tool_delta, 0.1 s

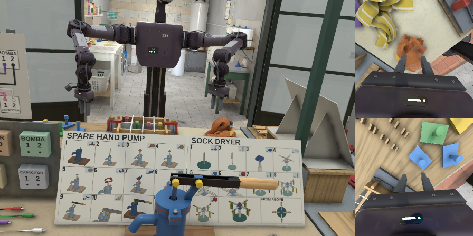R -448 530 1451, 0 100 0, -79 0 62, 39. L 255 468 1524, 0 100 0, -70 0 71, 38. Base. Camera 664, 3 34 94, 100 -8 0

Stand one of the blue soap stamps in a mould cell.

R521526515500500502500 L500500500500500500500 B500500500
